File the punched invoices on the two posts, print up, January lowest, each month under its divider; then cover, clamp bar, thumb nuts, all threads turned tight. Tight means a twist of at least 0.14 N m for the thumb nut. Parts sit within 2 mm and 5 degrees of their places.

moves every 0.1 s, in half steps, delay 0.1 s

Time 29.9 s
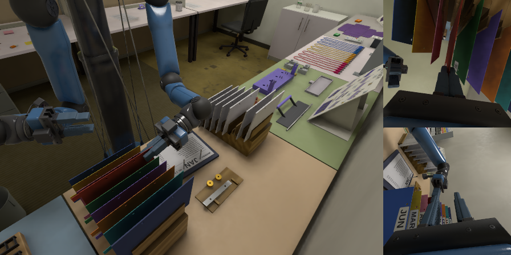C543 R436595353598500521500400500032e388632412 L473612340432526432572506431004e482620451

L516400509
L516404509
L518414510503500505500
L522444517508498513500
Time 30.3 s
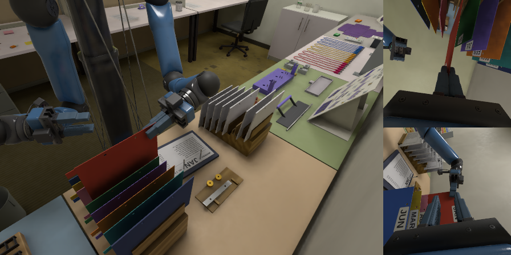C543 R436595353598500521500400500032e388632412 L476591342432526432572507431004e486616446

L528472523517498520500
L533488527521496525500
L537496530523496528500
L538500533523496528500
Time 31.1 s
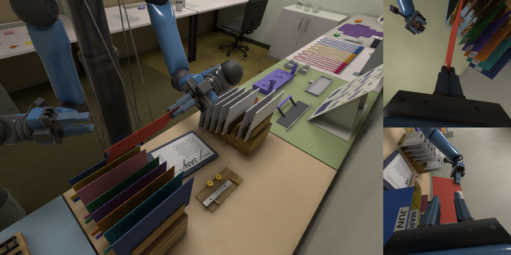C543 R436595353598500521500400500032e388632412 L492585355426520435564553444004e495615448

R537504516491500489500 L537500530523496528500
R560506523486502479500 L536502532523496528500
R577510528481502473500 L538502533523496528500
R580512531481502473500 L535502528523496528500
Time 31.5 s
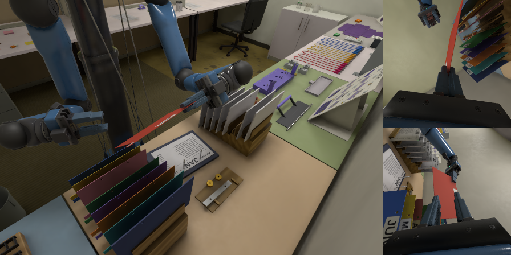C543 R447597357597490521488401509032e389632418 L500585361425515436551575458004e498615452

R573510529482502476500 L529502522525496529500
R548506519488502484500 L517502514523498526500
R524504510494502492500 L506502506521498525500
L499500502515498519500
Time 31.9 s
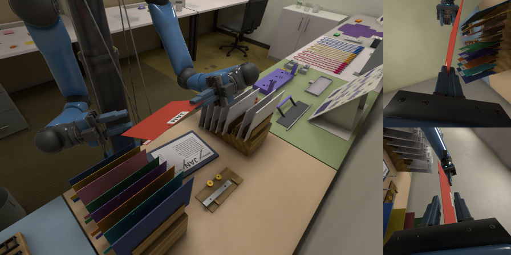C543 R460598363595478522473406519032e386631425 L505586366424511436534590473004e501615455

L498500499509498511500
R500498500
hold
hold
hold
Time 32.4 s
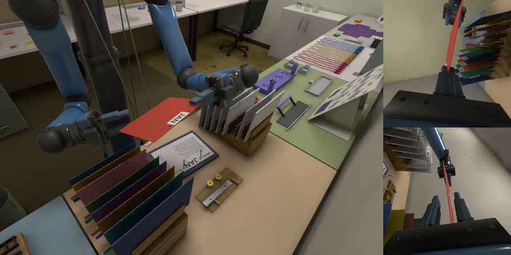C543 R461598363595477522473406520032e386631425 L505586366424509436528594480004e500616455

R511496504501500498500
R525494508
R549488511
R567482514
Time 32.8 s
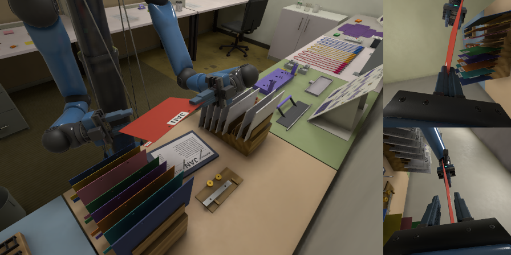C543 R465598364595476522472406519032e386631425 L505586366424509436528594479004e500616455

R555484513
R533492508
R515496505
hold
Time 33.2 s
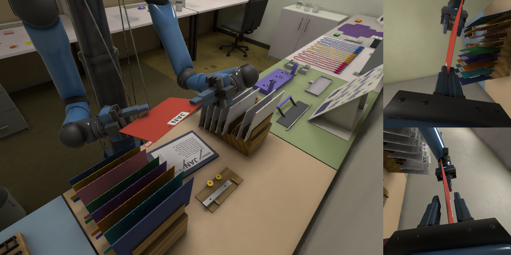C543 R475595366595476522472406520032e385631422 L505586366424509436528594479004e500616455

hold
R498500499500500500468
hold
hold
hold
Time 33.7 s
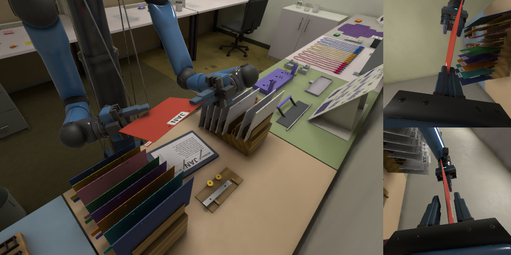C543 R475595366595476522472406520032e385631422 L505586366424509436528594479004e500616455

hold
hold
L500500500502500501521
hold
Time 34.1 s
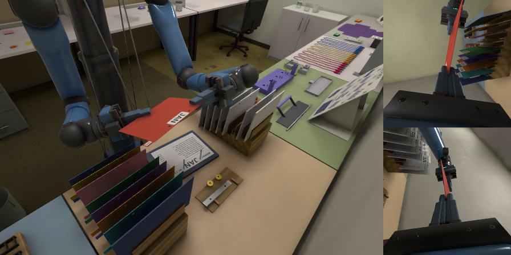C543 R475595366595476522472406520004e385631422 L505586366424509436528594479004e500616455

L499498502500500500500
hold
L500500500
hold
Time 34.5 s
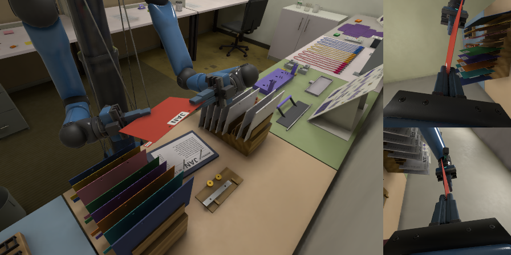C543 R475595366595476522472406520004e385631422 L505586366424509436528594480014e500616455

L502498501
L514496509
L530492518
R499500502 L550486528
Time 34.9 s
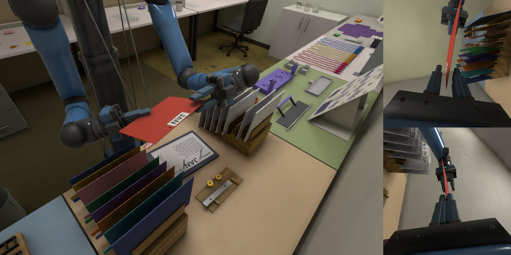C543 R475595366595476522472406520004e385631422 L506586366424509436528594480025e501616455

R496502505 L559484531
R487510515503504503500 L543488522
R478516524508508509500 L518494510
R478520537512514514500
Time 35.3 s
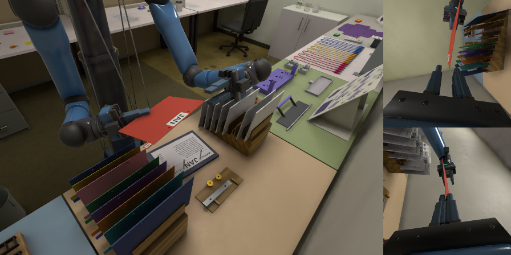C543 R474596368595477520473405519004e384631425 L517583372424509436528594480025e507613456

R489524549517518518500 L497500501
R518520558519520520500 L497506501505496497500
R544516562518520522500 L498514499511492497500
R552528560515518519500 L495520496518490495500
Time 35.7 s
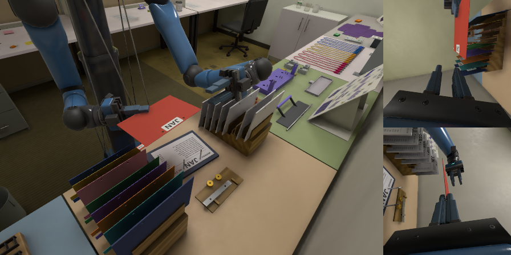C543 R473601378599489505488401510004e373627440 L517583372424510435529594482025e507613456

R551546558514514515500 L493526496523488494500
R545562556512510510500 L491530495525486493500
R538576552505506506500 L491532495525484493500
R525588541501502503500 L492532498527484494500
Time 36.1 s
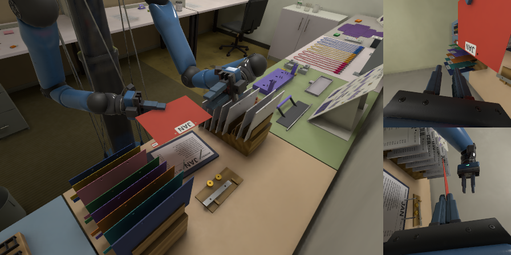C543 R484610391600501494501400500004e357624434 L516589372431524432533594500025e505615457

R509594526 L492534500530484492500
R498592514 L492536500530484492500
R494584506 L490536497530484492500
R494560505 L492536500530482492500
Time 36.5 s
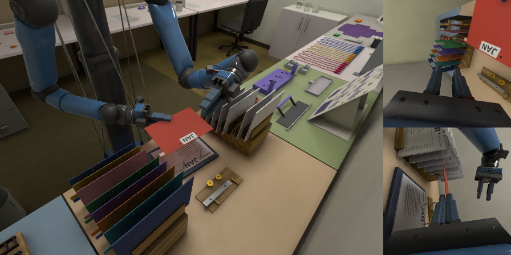C543 R487630397600502493502400499004e353624429 L514597371442542431536590524025e501617457

R497530503 L492534500530484492500
R499510502 L494526500523488494500
L496514501514492496500
L497508501507496498500
